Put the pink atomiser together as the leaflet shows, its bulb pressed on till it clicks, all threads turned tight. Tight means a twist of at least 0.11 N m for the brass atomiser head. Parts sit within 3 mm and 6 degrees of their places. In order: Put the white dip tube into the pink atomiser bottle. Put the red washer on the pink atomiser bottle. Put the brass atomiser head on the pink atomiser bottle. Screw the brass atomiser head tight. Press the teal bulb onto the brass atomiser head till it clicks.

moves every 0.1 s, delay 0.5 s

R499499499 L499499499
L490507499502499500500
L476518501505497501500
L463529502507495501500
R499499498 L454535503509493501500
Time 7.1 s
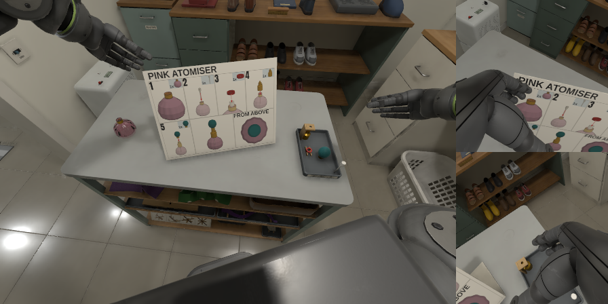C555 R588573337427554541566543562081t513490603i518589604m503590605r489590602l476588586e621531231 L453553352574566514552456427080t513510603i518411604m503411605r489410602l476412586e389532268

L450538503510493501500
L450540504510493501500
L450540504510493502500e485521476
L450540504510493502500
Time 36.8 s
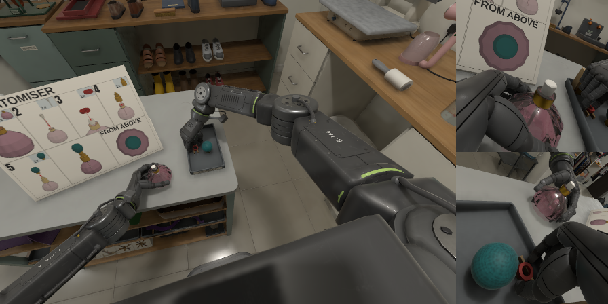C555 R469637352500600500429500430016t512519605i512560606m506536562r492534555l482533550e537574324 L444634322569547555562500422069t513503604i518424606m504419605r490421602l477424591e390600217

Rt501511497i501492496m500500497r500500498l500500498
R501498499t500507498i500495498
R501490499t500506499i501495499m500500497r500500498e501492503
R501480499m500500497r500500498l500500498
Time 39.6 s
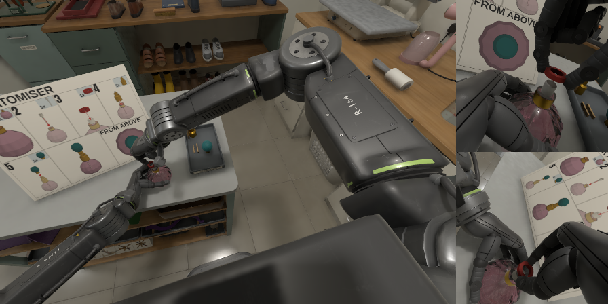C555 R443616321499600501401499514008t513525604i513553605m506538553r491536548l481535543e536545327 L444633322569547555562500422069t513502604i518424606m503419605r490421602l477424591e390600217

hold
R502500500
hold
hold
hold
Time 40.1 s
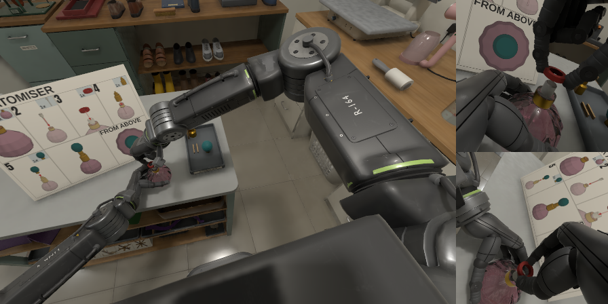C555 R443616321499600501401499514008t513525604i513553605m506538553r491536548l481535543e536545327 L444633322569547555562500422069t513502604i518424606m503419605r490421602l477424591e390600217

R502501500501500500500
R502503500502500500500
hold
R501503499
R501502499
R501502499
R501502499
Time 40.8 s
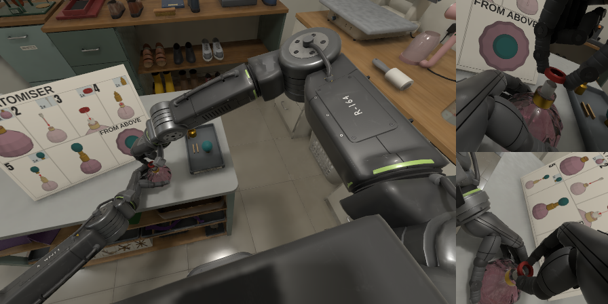C555 R444616321499600501401499514008t513525604i513553605m506538553r491536548l481535543e536545327 L444633322569547555562500422069t513502604i518424606m503419605r490421602l477424591e390600217

R501502499
R501502500
R501502500
hold
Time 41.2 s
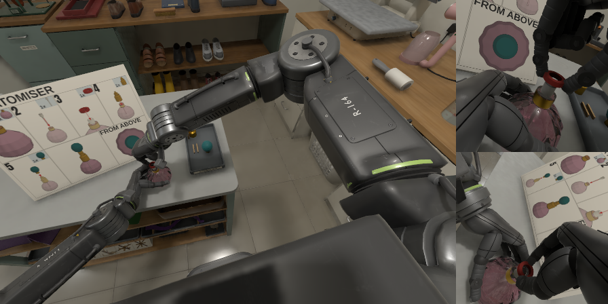C555 R444617322499600502401499514008t513525604i513553605m506538553r491536548l481535543e536545327 L444633322569547555562500422069t513502604i518424606m503419605r490421602l477424591e390600217

hold
hold
R501502499
R501504499501500500500
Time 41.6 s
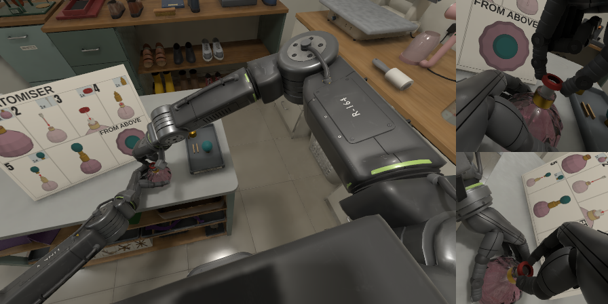C555 R444618322499600502401499514008t513525604i513553605m506538553r491536548l481535543e536546327 L444633322569547555562500422069t513502604i518424606m503419605r490421602l477424591e390600217

R501505499
R501504499
R501503499e499501500
R501502499e500500500
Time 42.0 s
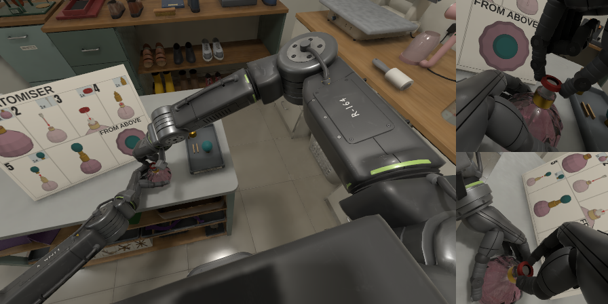C555 R444618322499600502401499514008t513525604i513553605m506538553r491536548l481535543e536546327 L444633322569547555562500422069t513502604i518424606m503419605r490421602l477424591e390600217

Re500500500
R502501499
hold
hold
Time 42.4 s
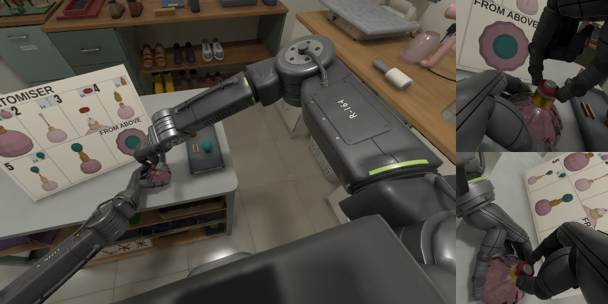C555 R444620322500600503401499514008t513525604i513553605m506538553r491536548l481535543e536547327 L444633322569547555562500422069t513502604i518424606m503419605r490421602l477424591e390600217

R501500500500502500500t500506499i501494499
R501500500500505500500t500499500i500499500
R501500499500506500500i500501500
R501499499500507501500t500498500i500501500
R501494500499506501500t500498500i500502500
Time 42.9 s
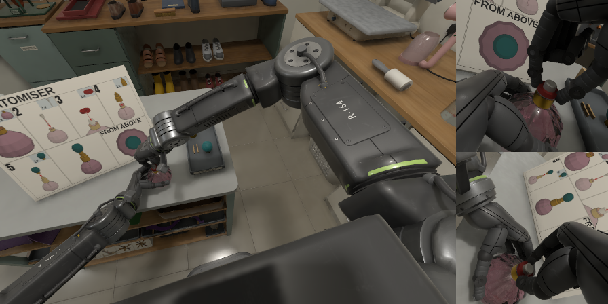C555 R444621322499600503401499514008t513525604i513553605m506538553r491536548l481535543e535548327 L444634322569547555562500422069t513503604i518424606m503419605r490421602l477424591e390600217

R502488500498506502500t500497500i500503500
R503480501496508504500t500492500i500509500m500499504r500500501l501499502e508491501 Lm501504500r500504501
R504475504493511506500t500491500i500510500m500500505r500500503l501498503e515492502
R510475513491514508500m500500505r500499503l501498505e525496503
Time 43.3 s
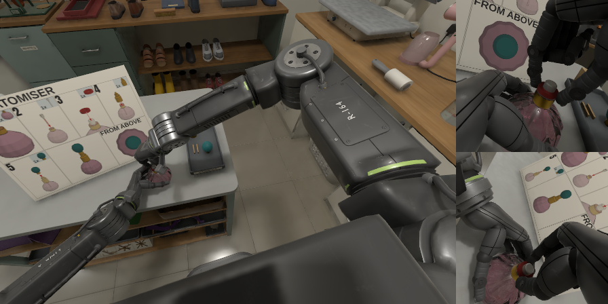C555 R444621322500600503402499519010t513523605i513554606m506538553r491536548l481535543e535549327 L444634322569547555562500422069t513503604i518424606m503419605r490421602l477424591e390600217

R516480523490515510500m499500505r500497504e531501503 Lt498489501r500502500
R524489535489516510500m499500504r500498503l500500503e539508503
R529496542489517510500m500499504r500499503l500500502e541512502
R532501546489518510500e540513499
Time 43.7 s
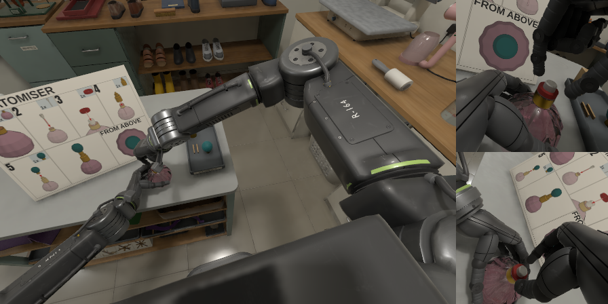C555 R444617322497600500404497528018t513518605i513560606m506537554r491536548l482534544e537548327 L444634322569547555562500422069t513503604i518424606m504419605r490421602l477424591e390600217

R532503546489518510500r500500502l500500501
R531503546489517510500
R531503545489517510500
R531503545490517510500r500500501
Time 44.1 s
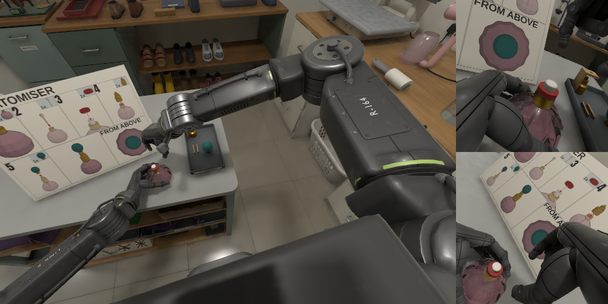C555 R449611330485598489411491545026t513513604i513566606m505537560r492533553l482533548e547548328 L444634322569547555562500422069t513503604i518424606m504419605r490421602l477424591e390601217

R531503545490518510500
R531504545490518510500e519508495
R530505544489518510500e514508496
R527510540489518510500e509511497
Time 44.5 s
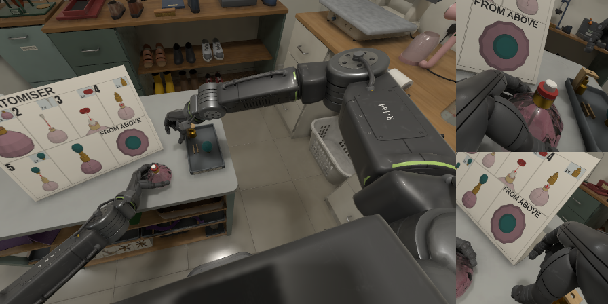C555 R459612346470594481424489564026t513513604i513566606m506536562r492533555l482533549e560552328 L444634322569547555562500422069t513503604i518424606m504419605r490421602l477424591e390600217

R521517533489518510500
R512525522490517510500
R504532511491516510500
R498533503492514508500
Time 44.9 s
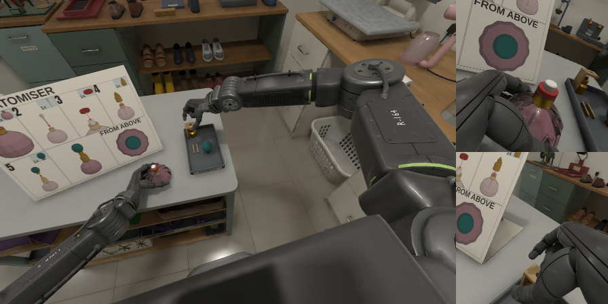C555 R469613362455586477441490580026t513513604i513566606m506536562r492533555l482533550e568556326 L444634322569547555562500422069t513503604i518424606m504419605r490421602l477424591e390600217

R496529499494511506500
R497519498496507504500
Lm500504500r501503500
hold
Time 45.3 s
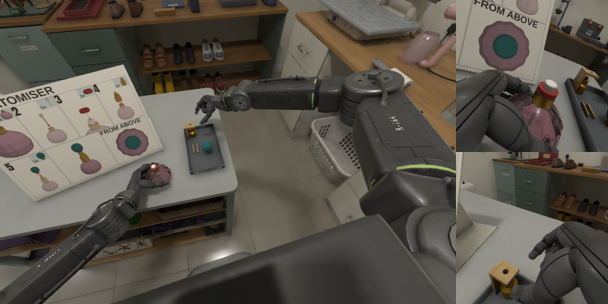C555 R475618372440577477459495591026t513513604i513566606m506536562r492533555l482533550e571560325 L444634322569547555562500422069t513503604i518424606m504419605r490421602l477424591e390600217

hold
hold
hold
hold
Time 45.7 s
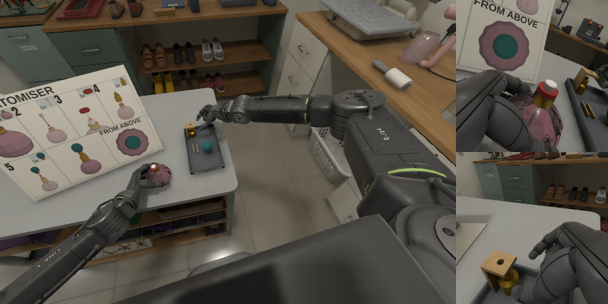C555 R473627373433571479470500595026t513513604i513566606m506536562r492533555l482533550e570570323 L444634322569547555562500422069t513503604i518424606m504419605r490421602l477424591e390600217

R499499498
hold
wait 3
R495506497
R489513496
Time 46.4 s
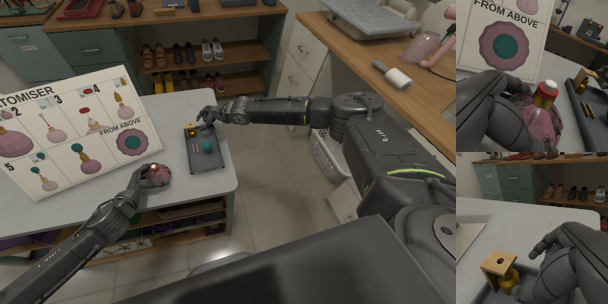C555 R473628373432571479471500596026t513513604i513566606m506536562r492533555l482533550e570571323 L444634322569547555562500422069t513503604i518424606m504419605r490421602l477424591e390600217

R485517495
R485516495
R488513495
R491510496
R494506497
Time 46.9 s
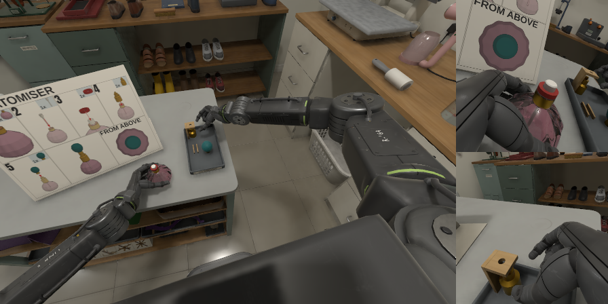C555 R473628372432571479471500596026t513513604i513566606m506536562r492533555l482533550e569572323 L444634322569547555562500422069t513503604i518424606m504419605r490421602l477424591e390600217

hold
Ri499501500
hold
Ri498501500
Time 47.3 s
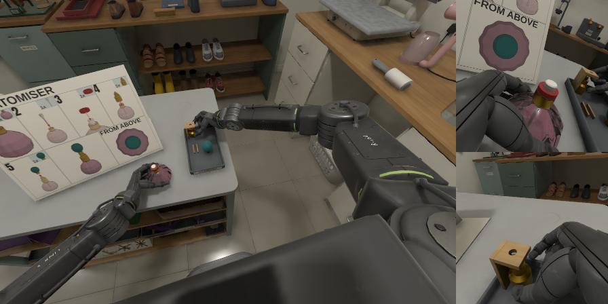C555 R468634371432571479471500596026t513513604i513566606m506536562r492533555l482533550e565577322 L444634322569547555562500422069t513503604i518424606m504419605r490421602l477424591e390600217

hold
Rt500501500i499500500
R500503496t500506500i500495500m500500499r500500499
Rt500511499i500491499m500500497r500500498l501500498
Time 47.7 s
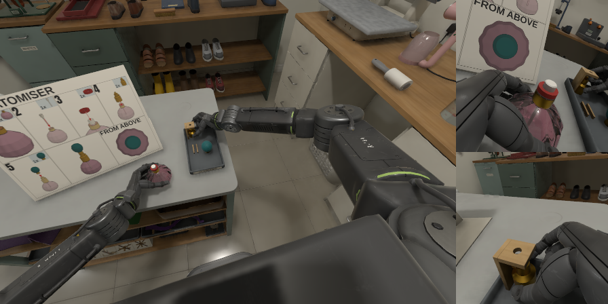C555 R466634371432570480471499596025t513513604i514565605m506536562r492533555l482533550e563579322 L444634322569547555562500422069t513502604i518424606m504419605r490421602l477424591e390600217

Rt500513498i500488498r500500497
Rt501511498i500487498m500500497
Rt500495501i499502501m500500503r500500502l500500502
Ri499504501r500500502l500500502
Rt499493501
Rt500497500r500501501l500500501
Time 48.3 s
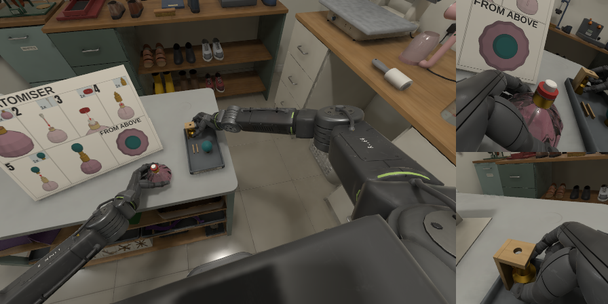C555 R466634371432570480471499596021t513517604i514564605m506536561r492533555l482533549e564579322 L444634322569547555562500422069t513503604i518424606m504419605r490421602l477424591e390600217

Rt500507500i500495500 Lt499483501i499510500m499506500r500504501
Rt500507500 Lt500476500i499513500m499508500r500505501
Ri500494500
Rt500504499 Lt500475500i499514500m500509500l500501501
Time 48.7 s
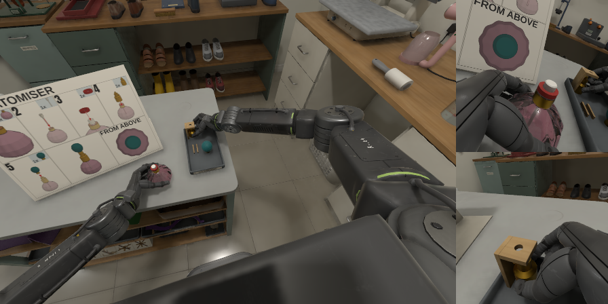C555 R466635370432571480471500596017t513519605i513560605m506536561r492533555l482533549e564579321 L444634322569547555562500422069t513503604i518424606m504419605r490421602l477424591e390600217

Rt501513497i502487497m500500498r500500498l500500499 Lr501504500
Rt502522493i504479493m500500497l501500498
R501499499t502525491i504476490r500500497
R503498499m500500497l501500498
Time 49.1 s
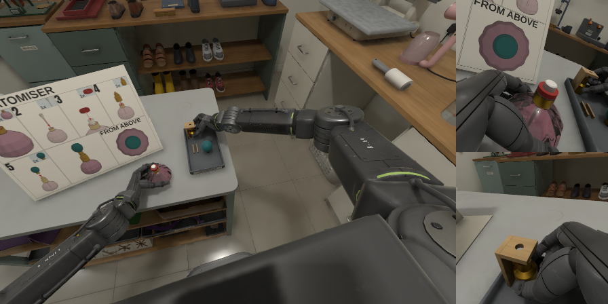C555 R466635370432571479471500596016t513520605i512559606m506536563r492534556l482533550e564579321 L444634322569547555562500422068t513502604i518424606m503419605r490421603l477424591e390600217

R507497500t503524491i503476490m500500497r500500498l501500498
R513497501i504476491r500500498
R518498501m500500497r500500498l500500498
R522498501
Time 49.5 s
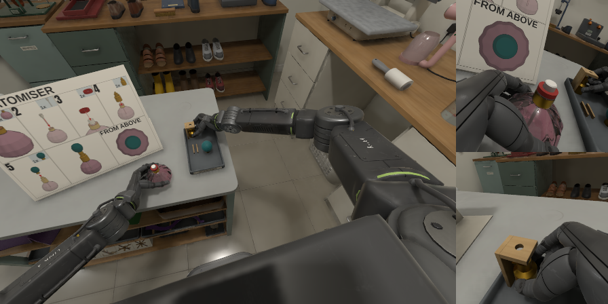C555 R466635370432571479471500596013t513522605i513557606m506536561r492534554l482533549e564579322 L444634322569547555562500422067t514502604i518424606m503420605r490421602l477425592e390600217

R521495501t505524492m500500497r500500498l500500498e514486501
R518490501e513482502
R512483500500498500500e508476505 Lt498475500r501505500
R506478498499495500500m500501499r500501498l500501499e500465510
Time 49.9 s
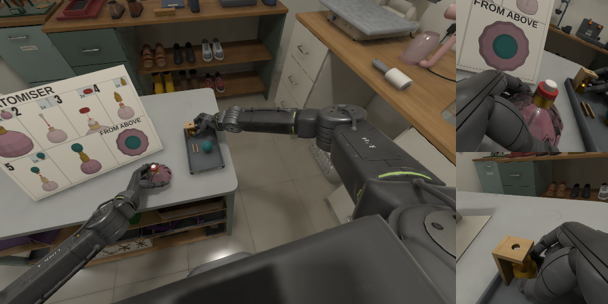C555 R468635370432571479471500596011t511523604i516557605m506536558r492534552l483533547e565578321 L444634322569547555562500422067t514502604i518424606m503420605r490421602l477425592e390600217

R504474500500493499500e498461510
R502470501500491499500e503478504
R499460499500486500500e508497498
R495454492500481501500m500501499r499501499l500501499
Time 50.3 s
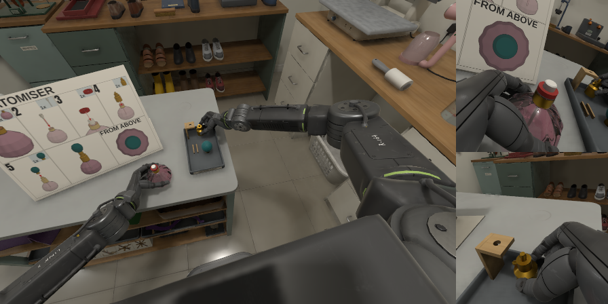C555 R475633371432571480471500596012t513522604i512557605m506536554r492534550l482533545e570575321 L444634322569547555562500422067t514502604i518424606m503420605r490421602l477425592e390600217

R488458481500478501500
R480469471500477501500
R472482460500477501500
R467490454500478501500
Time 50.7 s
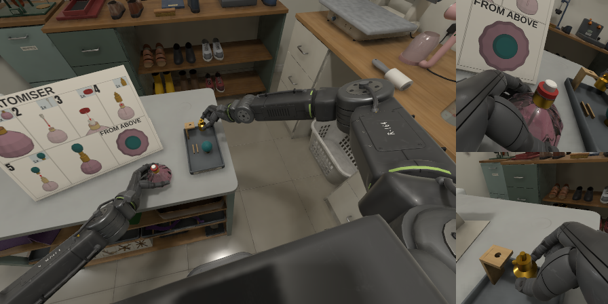C555 R477626372434571475465500594012t513522604i512557605m506537553r492535548l482534544e571564324 L444634322569547555562500422067t514502604i518424606m503420605r490421602l477425592e390600217

R465495451500478500500
R464496450500478500500e473506505
R463496450500478500500e469505505
R464496450500479500500e468505504
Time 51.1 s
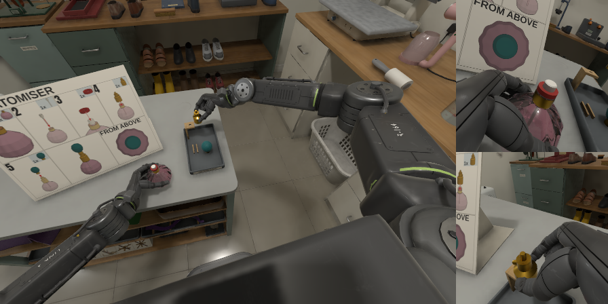C555 R473612367442571461444500583013t513522604i512557605m506538553r491535547l482535543e572565323 L444634322569547555562500422067t514502604i518424606m503420605r490421602l477425592e390600217

R465498451499480500500e468506502
R468500454499482501500e468507501
R474503460500483501500
R480506467500485501500
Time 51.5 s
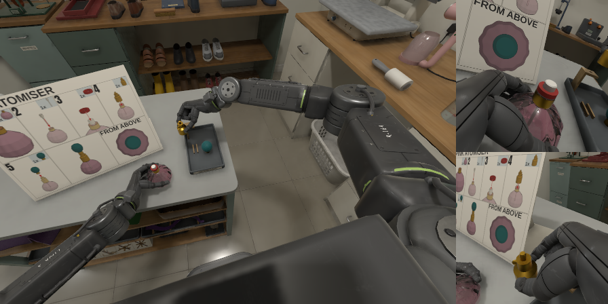C555 R462610350454571447424500566013t513522604i513557605m506538553r491535547l482535543e566568325 L444634322569547555562500422067t514502604i518424606m503420605r490421602l477425592e390600217

R486509474500488500500
R491508481500491500500
R496505488
hold
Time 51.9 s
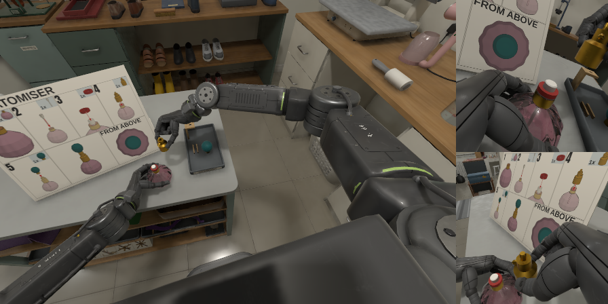C555 R450609333468571437411500546013t513522604i513557605m506538553r491535547l482535543e555570326 L444634322569547555562500422067t514502604i518424606m504420605r490421602l477425592e390600217

hold
hold
hold
hold
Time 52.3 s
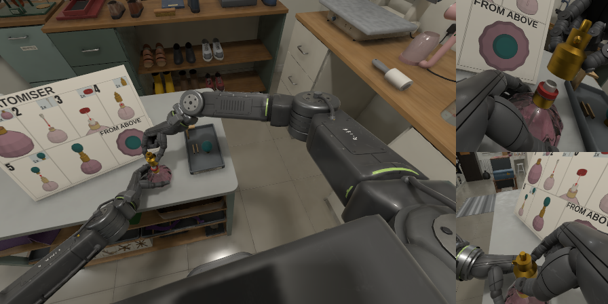C555 R445612323478571433405500531013t513522604i513557605m506538553r491535547l482535543e547573325 L444634322569547555562500422067t514502604i518424606m504420605r490421602l477425592e390600217

R501499500
R501499501
hold
hold
Rt502524491r500501499
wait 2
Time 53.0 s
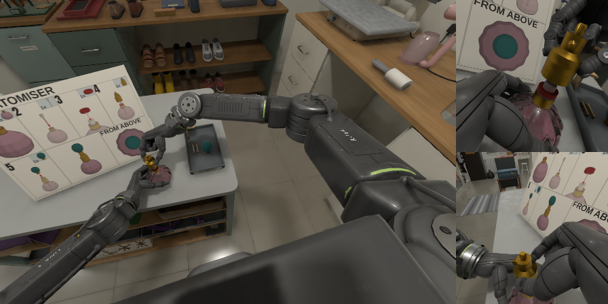C555 R444612322479571432404500529013t513522604i513557605m506538553r491535547l482535543e547573325 L444634322569547555562500422067t514502604i518424606m504420605r490421602l477425592e390600217

R501502499
R501505499500500501500 Lt497475500m501508500r500505501
R501506499
R501505499
R501505499
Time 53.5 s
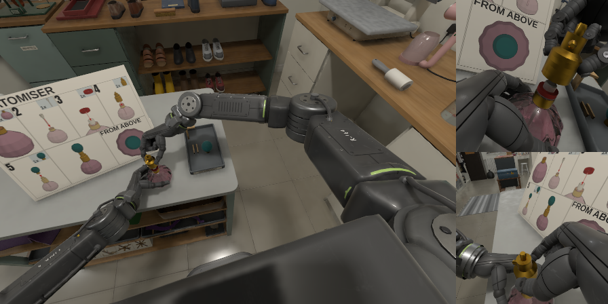C555 R444612323479571432404500529013t513522604i513557605m506538553r491536547l482535543e547573325 L444634322569547555562500422067t514502604i518424606m504420605r490421602l477425592e390600217

R501505499
R501505499 Lr500504500
R501504499
R500504499
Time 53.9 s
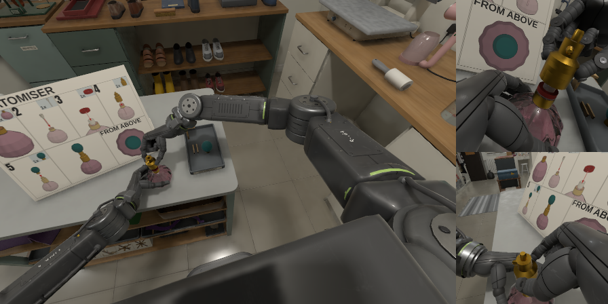C555 R444614322478570432404499529013t513522604i513557605m506538553r491536547l482535543e547575324 L444634322569547555562500422067t514502604i518424606m504420606r490421603l477425592e390600217

R500505500
R500505500
R501504499
R501504499
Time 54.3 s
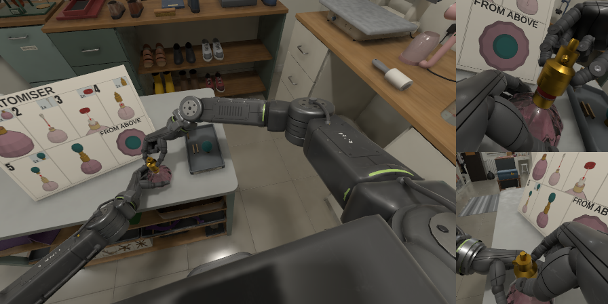C555 R444616322478570432404499529013t513522604i513557605m506538553r491536547l482535543e547576324 L444634322569547555562500422067t514502604i518424606m504420606r490421603l477425592e390600217

R501505499
hold
Rt500523492i504475491
hold
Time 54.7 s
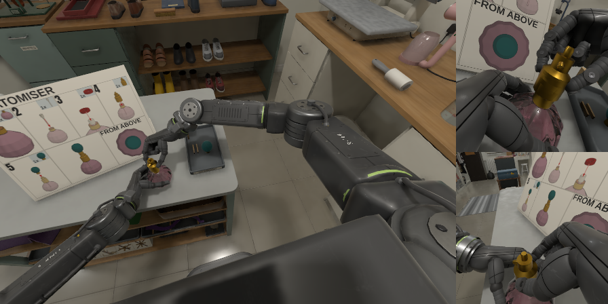C555 R444618323478570432404499529013t513523604i513557605m506538553r491536547l482535543e546577324 L444634322569547555562500422067t513502604i518424606m504419606r490421603l477425592e390600217

hold
R502501500500507500500 L501500499500493500500
R503501499500514500500 L501500499500486500500
R504501498500521500500e520481507 L502500498500478500500e527527492
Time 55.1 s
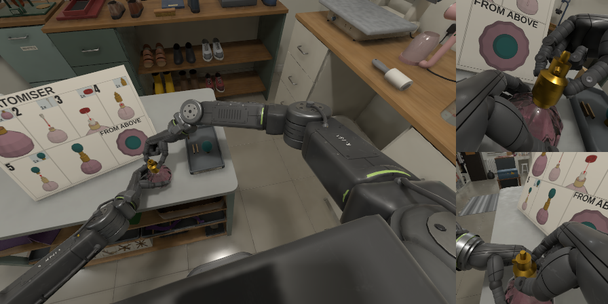C555 R444619322478570432404499529013t514522604i513557605m506538553r491536547l482535543e546578323 L444634322569547555562500422067t513502604i518424606m504419606r490421603l477425592e390600217

R504501498500525500500e517468510 L502500498500474500500
R503501498500524500500e509457511 L502500498500475500500
R503501498500521500500e499452510 L501500498500478500500
R503501496499517500500 L501500498501480500500
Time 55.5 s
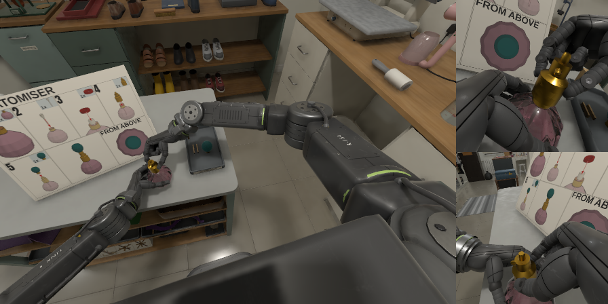C555 R444619322476570433406499533013t514521605i513556605m506538553r491536547l482535543e547578323 L444634322567547557565500424067t513502604i518424606m504419606r490421602l477425592e391601217

R503501494499518500500t500526491i503479492e513517496 L501501498501479500500
R503501494499522500500 L501500498500475501500
R503501497500526501500 L502500499500473501500
R503501499501527501500t503523492i504475490 L503500500500474500500e564526502
